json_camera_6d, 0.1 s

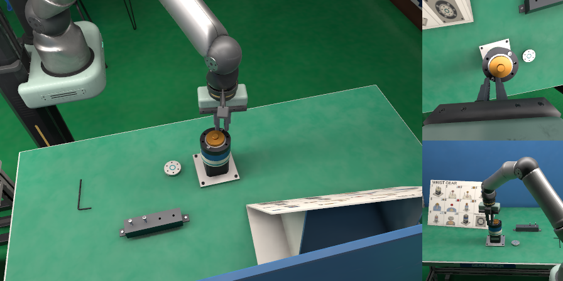R 27 -38 889, 1 61 79, -100 7 -4, 12. Camera 827, -2 -61 -79
{"arm": {"position": [0.027, -0.038, 0.889], "rotation": [0.080, 0.789, -0.610, -0.997, 0.072, -0.037], "gripper": 0.012}}

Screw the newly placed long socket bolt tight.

{"arm": {"position": [0.029, -0.038, 0.889], "rotation": [-0.112, 0.788, -0.605, -0.994, -0.080, 0.080], "gripper": 0.000}}
